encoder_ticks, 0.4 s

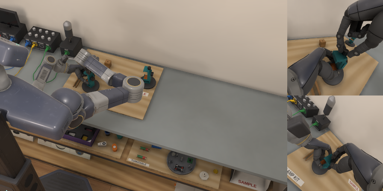R joints 33 79 -93 97 48 -67 59, 536 -65 965, -1 0 -100, 97 23 -1, 10, tips 16 34 124, 24 59 125, 6 59 126, -10 41 58, -21 40 53. L joints -44 36 60 68 29 -76 -19, 539 -58 882, -26 -75 -61, -95 32 0, 28, tips 16 -26 124, 24 -68 125, 7 -70 125, -10 -43 56, -22 -42 50. Torso joints 616. Base. Camera -529 -680 2255, 60 17 -78, 31 -95 3
2419,2944,987,3151,2591,1291,2717,10,16,34,124,24,59,125,6,59,126,-10,41,58,-21,40,53,1551,2460,2731,2825,2382,1180,1834,28,16,-26,124,24,-68,125,7,-70,125,-10,-43,56,-22,-42,50,616,0,0,2048

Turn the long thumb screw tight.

2217,2919,1041,3036,2511,906,3222,0,16,43,122,23,53,124,6,52,124,-11,42,56,-21,41,51,1552,2460,2731,2825,2380,1181,1834,13,15,-46,118,23,-57,122,6,-60,121,-10,-44,55,-21,-41,51,615,0,0,2048
